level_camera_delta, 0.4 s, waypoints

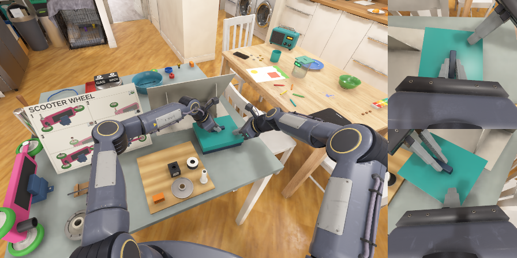R 196 658 592, -52 76 39, 59 -1 80, 0. L 114 656 619, 60 78 19, 30 0 -95, 15. Base. Head 13 47. Camera 734, 0 73 68, 100 0 0

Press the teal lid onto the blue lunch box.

R499496501499500500501 L502505501499500501485 B500500500 E499500
